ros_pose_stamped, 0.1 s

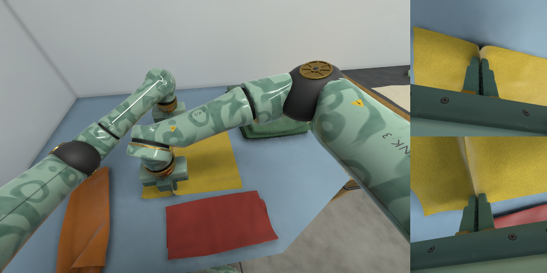R 365 98 850, 2 -4 -100, 16 -99 4, 3. L 592 122 849, 0 -4 -100, 15 -99 4, 3. Base. Head 0 49. Camera 179 0 1289, 66 0 -75, 0 -100 0
right_pose: {position: {x: 0.3653, y: 0.0978, z: 0.8501}, orientation: {x: 0.997, y: 0.078, z: 0.007, w: 0.019}}
right_gripper: {position: 0.0026}
left_pose: {position: {x: 0.5925, y: 0.1217, z: 0.8491}, orientation: {x: 0.997, y: 0.076, z: -0.002, w: 0.021}}
left_gripper: {position: 0.0027}
base: {forward: 0.0000, left: 0.0000, turn_left: 0.000}
head: {pan: 0.002, tilt: 0.850}

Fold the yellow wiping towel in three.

right_pose: {position: {x: 0.3665, y: 0.0890, z: 0.8733}, orientation: {x: 0.997, y: 0.078, z: 0.006, w: 0.025}}
right_gripper: {position: 0.0047}
left_pose: {position: {x: 0.5935, y: 0.1136, z: 0.8720}, orientation: {x: 0.997, y: 0.076, z: -0.003, w: 0.031}}
left_gripper: {position: 0.0058}
base: {forward: 0.0001, left: 0.0002, turn_left: 0.000}
head: {pan: 0.004, tilt: 0.850}
